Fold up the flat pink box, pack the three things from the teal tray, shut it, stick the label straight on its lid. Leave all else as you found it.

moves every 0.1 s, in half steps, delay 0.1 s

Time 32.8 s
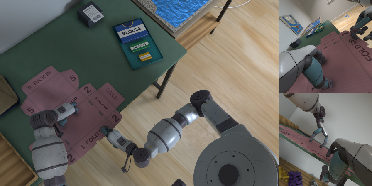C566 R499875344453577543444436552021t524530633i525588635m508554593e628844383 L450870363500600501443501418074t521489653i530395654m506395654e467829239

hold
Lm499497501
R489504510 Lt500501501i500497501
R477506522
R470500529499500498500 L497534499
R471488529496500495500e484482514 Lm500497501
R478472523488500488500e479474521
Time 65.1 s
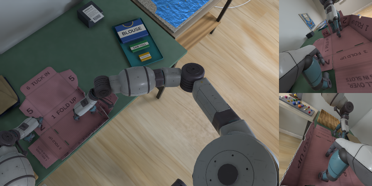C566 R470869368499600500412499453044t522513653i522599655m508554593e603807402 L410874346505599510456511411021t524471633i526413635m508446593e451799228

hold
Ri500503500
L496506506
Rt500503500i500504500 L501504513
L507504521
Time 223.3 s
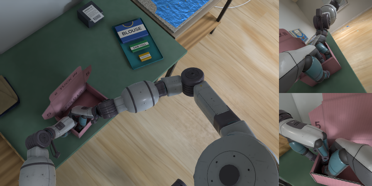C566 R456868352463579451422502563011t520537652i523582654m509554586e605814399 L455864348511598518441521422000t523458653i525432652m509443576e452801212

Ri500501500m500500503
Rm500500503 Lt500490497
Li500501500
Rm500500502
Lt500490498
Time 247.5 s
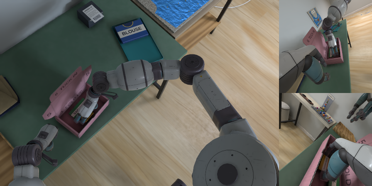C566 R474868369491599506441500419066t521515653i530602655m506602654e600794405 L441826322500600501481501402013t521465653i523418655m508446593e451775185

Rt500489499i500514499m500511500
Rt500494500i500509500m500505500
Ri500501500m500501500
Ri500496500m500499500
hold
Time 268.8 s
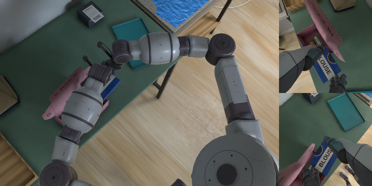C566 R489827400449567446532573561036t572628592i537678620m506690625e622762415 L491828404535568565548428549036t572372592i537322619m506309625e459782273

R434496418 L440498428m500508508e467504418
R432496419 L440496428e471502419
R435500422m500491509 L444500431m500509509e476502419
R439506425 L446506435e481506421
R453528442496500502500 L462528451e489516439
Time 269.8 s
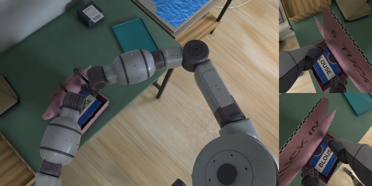C566 R466840373450568446532572561035t572628592i537678620m506690625e596768408 L468840377535568565549428549035t572372592i537322619m506310625e450788243

R499526498 L500526496m500510510
R505512506 L495512489503500497500m500509510
R506500508m501492509 L496500491
L499498498
Rm501496504
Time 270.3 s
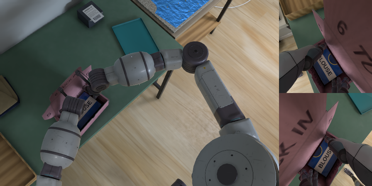C566 R467846374449567446532573561033t572628592i537678620m506686630e597771408 L467847375536567565548427549033t572372592i537322619m506315631e450791240

Rm500495505
Rm500496504 Lm500504504
Rm500497503 Lm500503503
Rm500498502
R499500498 Lm500502502
Rm499499501 Lm500501501
Rm499500500
Rm499500500 Lm501500500
Rm500500499 Lm500500499
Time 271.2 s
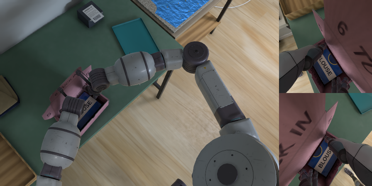C566 R467846374449567446531573560034t572628592i537678620m506687628e597771408 L467847375536567565548427549034t572372592i537322619m506314630e450791240

Rm500500499 Lm500499499
Rm500501499 Lm500499499
Lm500499499
Rm500501499 Lm500499498
Rm500501499
Lm500499499
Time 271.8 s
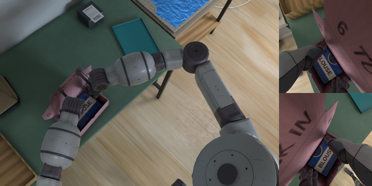C566 R467846374449566445531574560035t572628592i537678620m506689627e597771408 L467847375536567565548427549035t572372592i537322619m506312627e450791240

hold
hold
hold
R500474500 L500474500
R503446501 L501446497e493472499
R509420500e511456506 L503422492e491460495
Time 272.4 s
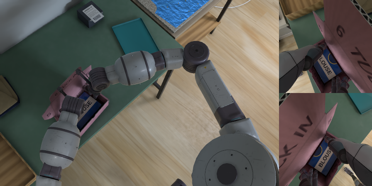C566 R467842374449566445531574560035t572628592i537678620m506690626e597771409 L467843375536566566547426548035t572372592i537322619m506311626e450791240

R518414501502498499500e519452507 L505416482498502501500e490460489
R529412511505488497500e527452510 L498412468497512503500e489456481
R541422523509474496500e534456511 L493422452493526508500e488454470
R554436535515456493500e538458511 L482436438488544512500e489454461
R563450546520442491500e539462508 L475450426485558516500e490458454
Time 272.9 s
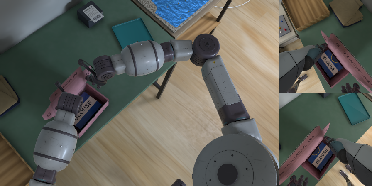C566 R475820377457570443524569568035t572628592i537678620m506690626e603758411 L467821366541570558557431544035t572372592i537322619m506311626e447779236

R567462550522436490500e539466508 L474462420482564519500e492460453
R567460550524434489500e540466506 L474462420482566519500e493458452
R569462550524434489500e540470506 L476462419482566519500
R570462547524434489500e542470505 L476462419481566520500
R571464544524434489500e544470504 L478464420481564520500
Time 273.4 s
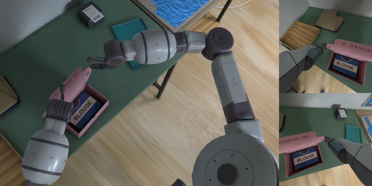C566 R496810391499585447482552584035t572628592i537678620m506690626e615749413 L460811342549585517585449509035t572372592i537322619m506311626e445767223

R566466542522440490500e546472503 L481466425482560517500
R540480525515462493500 L489478452490538511500
R513492509 L495492485497514503500
hold
hold
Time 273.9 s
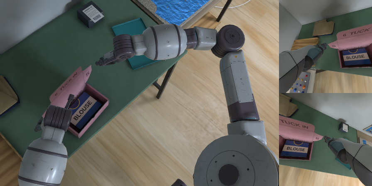C566 R508804399521591463456542579035t572628592i537678620m506690626e624743414 L457805328541591492589458482035t572372592i537322619m506311626e445761214

R498502501
hold
R501498497
R500498496 L502498499
hold
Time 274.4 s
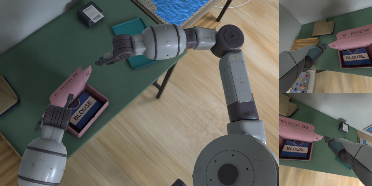C566 R508804399521591463456542579035t572628592i537678620m506690626e623743414 L457805329541591492589458483035t572372592i537322619m506311626e445761214

hold
hold
hold
Lt504502501i500502502
Lt522522514i498512513m500508508
Lt526557536i495525523m499524519
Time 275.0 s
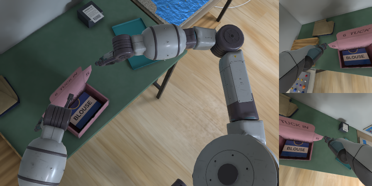C566 R508804398521591463456542579035t572628592i537678620m506690626e623743414 L457805329541591492589458483036t575374593i537324621m506311626e445761214

Lt500590554i494535526m499541524
Lt448607548i495533520m499542517
Lt431585525i497523511m500533509
Lt445550504m500518503
Lt478523496
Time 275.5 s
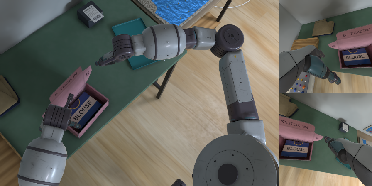C566 R508804398521591463456542579035t572628592i537678620m506690626e623743414 L457805329541591492589458483113t540500655i530368652m506365654e445761214

Lt490509498i500501501
Lt494503499
hold
hold
Rt504498501i500498502
Rt522477514i498488513m500492508
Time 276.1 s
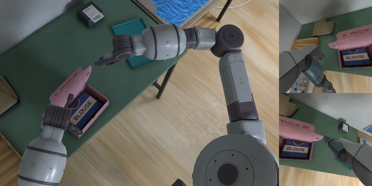C566 R508804398521591463456542579035t572628592i537678620m506690626e623743414 L457805329541591492589458483119t522513652i530370653m506370654e445761214

Rt526443536i495474523m500474520
Rt499410553i494463527m499454525
Rt447393548i495465520m499461517
Rt431415526i497478511m500473509
Rt448456506m500484503
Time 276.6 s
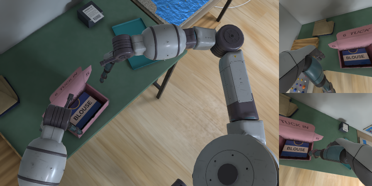C566 R508804398521591463456542579085t579537648i531639650m506646652e623743414 L457805329541591492589458483119t522513652i530370653m506370654e445761214

Rt478477496
Rt488490497
hold
hold
hold
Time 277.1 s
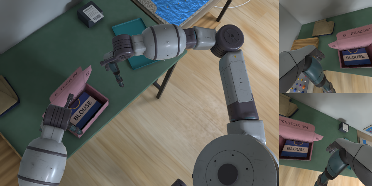C566 R508804398521591463456542579119t523487652i530630653m506630655e623743414 L457805329541591492589458483119t522513652i530370653m506370654e445761214

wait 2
R504500498 L504500498 B502500501
R509500496 L507500497 B504499503
R514500496500502500500 L507500497500502500500 B506497505
R517502494 L510500498 B508496506
R523500492500502500500 L516500497498502501500 B510496506
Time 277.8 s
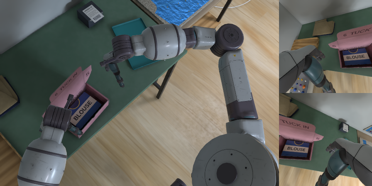C566 R508804398521591463456542579119t522486652i530630653m506630655e623743416 L456805328541591492589458483119t522513652i530370653m506370654e445761213

R526500490500504500500 L520500495498504501500 B511495507
R528500489500504500500 L520500495500504500500 B512494509
R529500487500504500500 L520500495499504498500 B513494510
R531500486499504498500 L522500494499504498500 B514494510
R530500488499504498500e525494502 L521502493500504500500 B514494510
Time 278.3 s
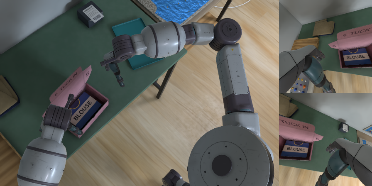C566 R508804398520591463456542579119t522486652i530630653m506630655e622744423 L457805328541591492589458483119t522513652i530370653m506370654e443761214

R529502487e522494501 L521502493500504500500 B514494510
R529500487500504500500e525498502 L522500494500504500500 B513494509
R527498487 L520496495 B512494508
R527500487 L519500493499504498500 B511495508
R522500490499502498500 L515500495 B510496507
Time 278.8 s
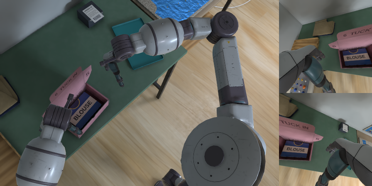C566 R508804398520591463456542579119t522486652i530630653m506630655e620743431 L456805329541591492589459483119t522513652i530370653m506370654e442762215

R516500492 L509500496500502500500 B508497506
R511500495500502500500 L507500497 B506497504
R509498496 B504498502
R505498497
L502498499
